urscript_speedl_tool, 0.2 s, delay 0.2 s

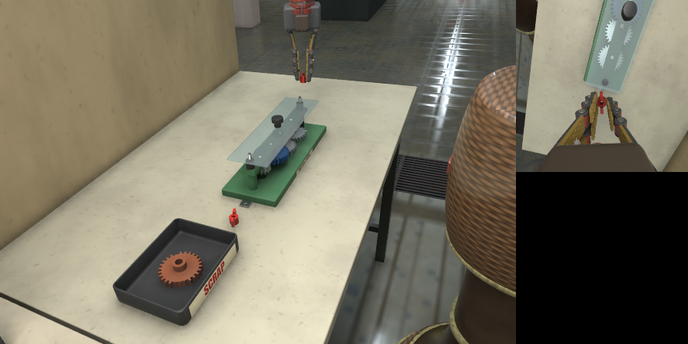R 94 399 1088, 0 100 2, -99 0 10, 17. Base. Camera 571, -4 55 83, 100 8 0

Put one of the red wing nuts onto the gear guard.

speedl(in_tool([0.009, 0.004, 0.044, 0.00, 0.00, 0.00]), a=5)
rq_move(235)
set_base([0.000, 0.000, 0.00])
